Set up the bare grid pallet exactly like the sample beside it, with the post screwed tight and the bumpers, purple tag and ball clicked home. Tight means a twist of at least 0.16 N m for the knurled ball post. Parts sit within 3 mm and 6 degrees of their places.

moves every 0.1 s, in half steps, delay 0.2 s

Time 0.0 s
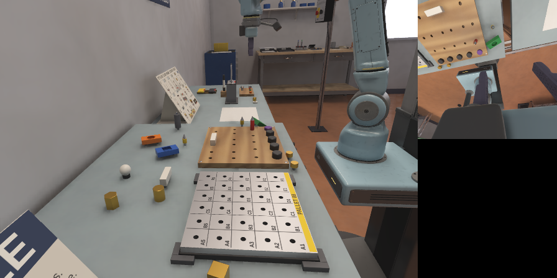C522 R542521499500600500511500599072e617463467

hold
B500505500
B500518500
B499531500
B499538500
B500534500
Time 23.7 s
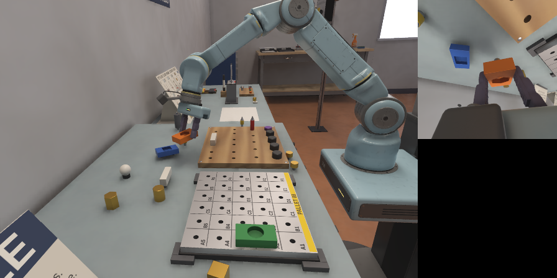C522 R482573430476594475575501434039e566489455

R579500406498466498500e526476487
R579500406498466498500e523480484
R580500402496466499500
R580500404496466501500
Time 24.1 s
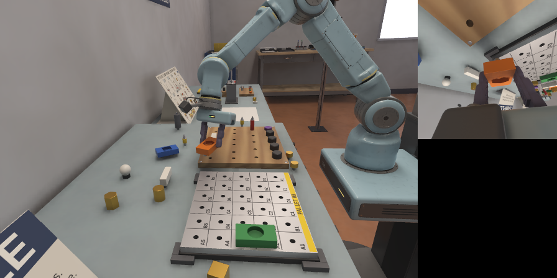C522 R500573410484594469589500454039e573482451

R580504404494468501500
R575508407494470501500
R565522421494474501500
R552536440496478503500
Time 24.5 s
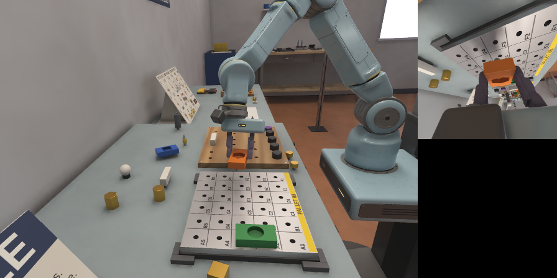C522 R517574389492592463597500477039e577479446

R527534469498488500500
R510524488
R500512500
hold
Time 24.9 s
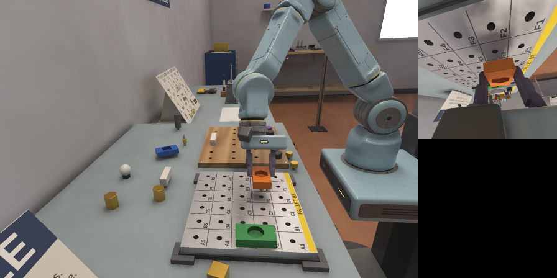C522 R527580378496592460600500490039e575480442

hold
R500500500
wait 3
R500506498498498500500
R500512498
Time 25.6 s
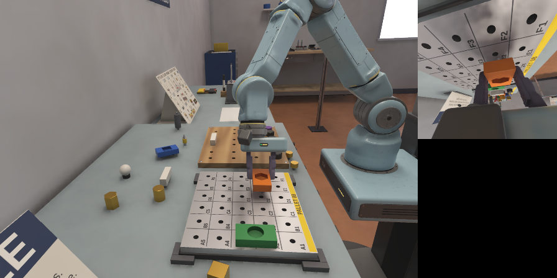C522 R527581378496592460600500490039e574481441

R500512498498498500500
R500510498
R500510500
R500508500
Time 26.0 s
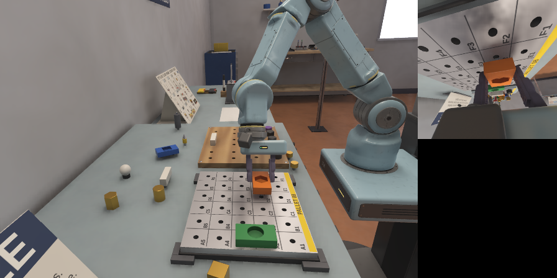C522 R527583377496591459600500492039e572482442

R500508500
R500512500
R500512500
R500510500
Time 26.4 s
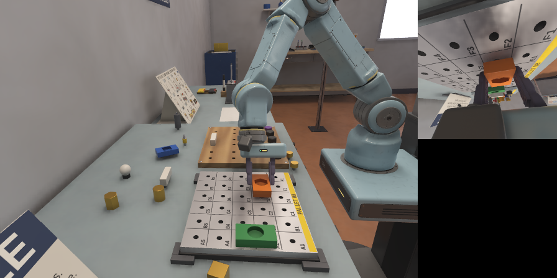C522 R526585377496591459600500492039e571483442

hold
hold
R500504500500500500510
R500504500500500500506
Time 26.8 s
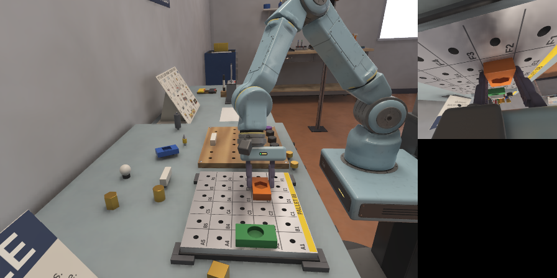C522 R526587377497591459600500492039e570484442

hold
hold
hold
hold
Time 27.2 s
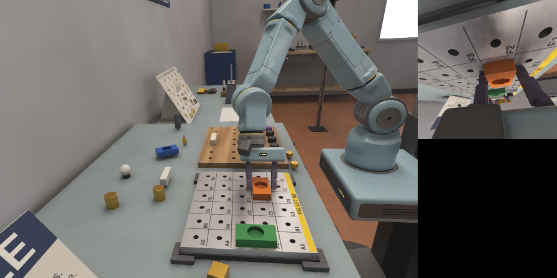C522 R526588377497591459600500492045e569484441

R498498500e497502507
R498494500
R498480500
R496462499
R476446500498504502500
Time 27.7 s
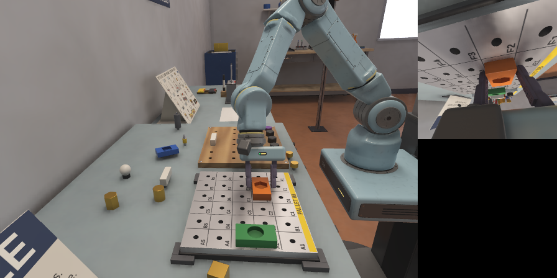C522 R526587377497591459600500492045e569484442

R451444499496510503491
R414462497493516505500
R384484497489522508500e456536504
R370498499487524508500
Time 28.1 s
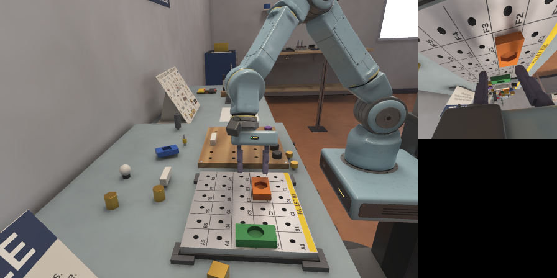C522 R518575377493590457599501486043e573481443

R368500500485524509500
R367500496485524507500
R367500496485524507500
R371500497483524507500
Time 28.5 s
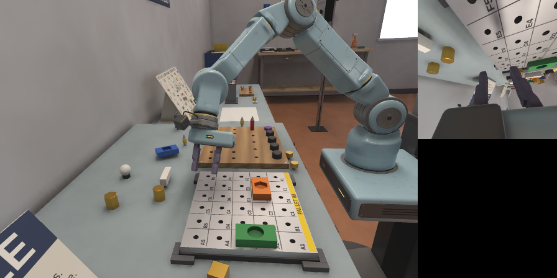C522 R490574376480585451595504469036e562491443

R371500497483522507500e441582488
R378504498485520507500
R387504496485518507500
R404510495485516507500
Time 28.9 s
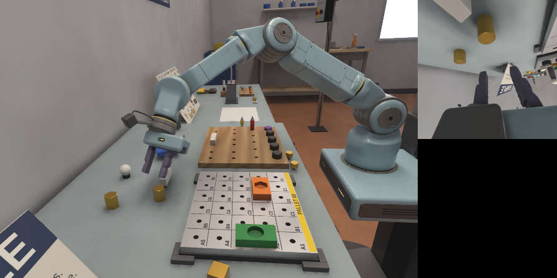C522 R461574376468578446588503453036e549507439

R416528497487514506500
R431538498489512504500
R457536498
R483528497
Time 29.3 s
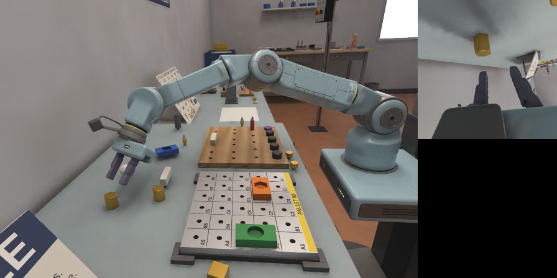C522 R442578375459571443582501443036e540526433

R496514499
hold
hold
hold
